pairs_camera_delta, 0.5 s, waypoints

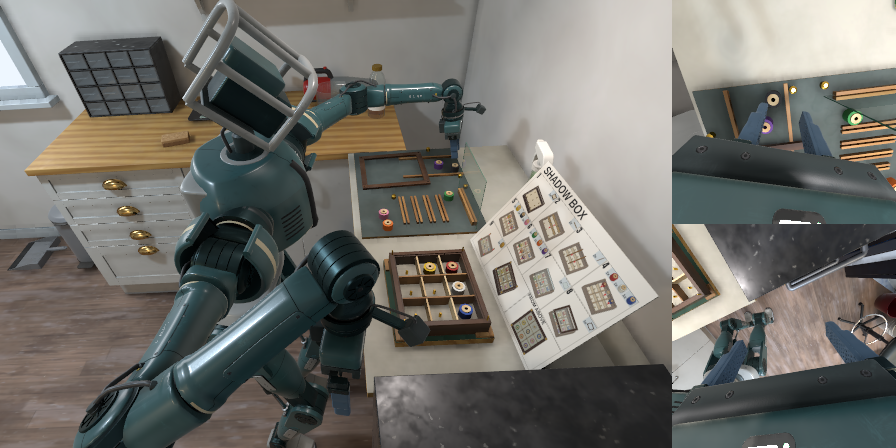R 19 199 562, 5 74 67, -17 67 -72, 110. L 404 -248 1343, 24 77 59, -31 64 -70, 45. Base. Camera 834, -5 -74 -67

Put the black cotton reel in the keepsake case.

R: position x=+0 y=+0 z=+0 | L: position x=+11 y=+13 z=+33 rotation rx=+0.4 ry=+0.6 rz=-0.2 | base forward=+0 left=+0 turn_left=+0.0
